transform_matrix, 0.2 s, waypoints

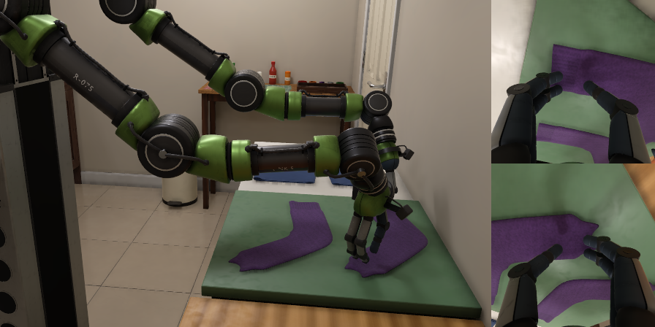R 732 -31 166, 0 0 -100, -53 -85 0, 31, tips 0 -25 146, 12 23 146, -12 23 146. L 757 268 166, 0 0 -100, 50 -87 -1, 31, tips 0 25 146, 12 -23 147, -12 -23 147. Base. Camera 705 -937 647, -24 92 -32, 97 26 2
right matrix: 0.846 -0.534 0.001 0.732 -0.534 -0.846 0.003 -0.031 -0.001 -0.003 -1.000 0.166; gripper: 0.031; thumb: 0.000 -0.025 0.146; index: 0.012 0.023 0.146; middle: -0.012 0.023 0.146
left matrix: 0.868 0.497 -0.003 0.757 0.497 -0.868 0.004 0.268 -0.001 -0.005 -1.000 0.166; gripper: 0.031; thumb: 0.000 0.025 0.146; index: 0.012 -0.023 0.147; middle: -0.012 -0.023 0.147
base: 0.000 0.000 0.000

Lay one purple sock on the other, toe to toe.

right matrix: 0.852 -0.523 0.002 0.732 -0.523 -0.852 -0.007 -0.032 0.005 0.005 -1.000 0.159; index: 0.012 0.024 0.147; middle: -0.012 0.024 0.147
left matrix: 0.873 0.487 0.002 0.757 0.487 -0.873 0.006 0.268 0.005 -0.005 -1.000 0.159; index: 0.012 -0.024 0.146; middle: -0.012 -0.024 0.146
base: 0.000 -0.001 0.000
